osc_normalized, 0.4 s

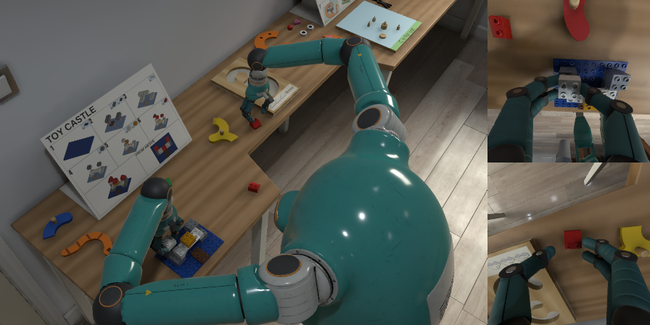R 503 -433 50, -1 0 -100, 38 92 0, 40, tips 0 -29 145, 12 28 147, -12 28 147. L 450 150 73, 1 -1 -100, -12 -99 1, 26, tips 0 23 145, 12 -21 147, -12 -21 146. Base. Camera -56 599 1195, 32 -55 -77, -86 -52 1

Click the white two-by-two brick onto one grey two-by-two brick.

[0.000, 0.000, 0.000, 0.000, 0.000, 0.000, 0.35, 0.000, 0.000, 0.000, 0.000, 0.000, 0.000, 0.000, 0.000, 0.000, -0.001, 0.014, -0.032, 0.000, 0.000, 0.014, 0.82, 0.000, -0.041, -0.025, 0.000, 0.026, -0.013, 0.000, 0.029, -0.013, 0.000, 0.000, 0.000]
